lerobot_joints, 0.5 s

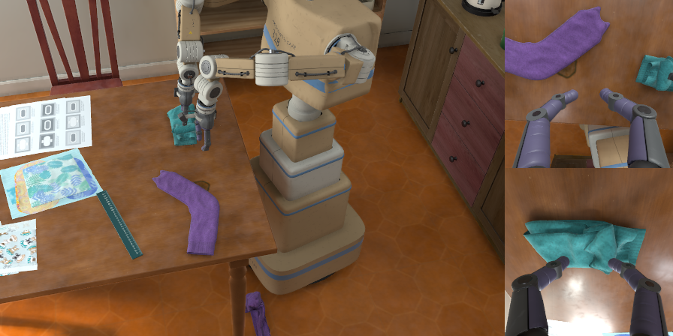R joints 95 4 -117 79 -72 2 97, 427 -159 838, 7 -16 -98, 35 93 -13, 55, tips 0 -36 146, 0 36 146. L joints 108 2 -118 79 -60 16 -107, 462 86 921, 12 -7 -99, -11 -99 6, 30, tips 0 24 146, 0 -23 146. Torso joints 501. Base. Camera 997 1411 2265, -33 -61 -72, -88 47 1
{"right_j1.pos": 95.1, "right_j2.pos": 3.6, "right_j3.pos": -116.9, "right_j4.pos": 79.3, "right_j5.pos": -72.4, "right_j6.pos": 2.2, "right_j7.pos": 96.5, "right_grip.pos": 44, "right_thumb_x.pos": 0.0, "right_thumb_y.pos": -36.2, "right_thumb_z.pos": 146.0, "right_index_x.pos": 0.0, "right_index_y.pos": 35.8, "right_index_z.pos": 146.3, "left_j1.pos": 108.1, "left_j2.pos": 2.4, "left_j3.pos": -118.2, "left_j4.pos": 79.1, "left_j5.pos": -60.2, "left_j6.pos": 15.6, "left_j7.pos": -107.3, "left_grip.pos": 24, "left_thumb_x.pos": 0.0, "left_thumb_y.pos": 24.0, "left_thumb_z.pos": 146.0, "left_index_x.pos": 0.0, "left_index_y.pos": -23.1, "left_index_z.pos": 146.4, "t1.pos": 501.3, "forward.pos": 0.0, "left.pos": 0.0, "turn_left.pos": 0.0}

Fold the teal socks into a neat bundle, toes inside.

{"right_j1.pos": 101.9, "right_j2.pos": 26.6, "right_j3.pos": -115.6, "right_j4.pos": 99.5, "right_j5.pos": -69.0, "right_j6.pos": 5.2, "right_j7.pos": 92.2, "right_grip.pos": 43, "right_thumb_x.pos": 0.0, "right_thumb_y.pos": -36.0, "right_thumb_z.pos": 145.9, "right_index_x.pos": 0.0, "right_index_y.pos": 35.5, "right_index_z.pos": 146.3, "left_j1.pos": 108.0, "left_j2.pos": 2.5, "left_j3.pos": -118.2, "left_j4.pos": 79.1, "left_j5.pos": -60.1, "left_j6.pos": 15.5, "left_j7.pos": -107.3, "left_grip.pos": 24, "left_thumb_x.pos": 0.0, "left_thumb_y.pos": 24.1, "left_thumb_z.pos": 145.7, "left_index_x.pos": 0.0, "left_index_y.pos": -23.8, "left_index_z.pos": 146.4, "t1.pos": 501.6, "forward.pos": 0.0, "left.pos": 0.0, "turn_left.pos": 0.0}
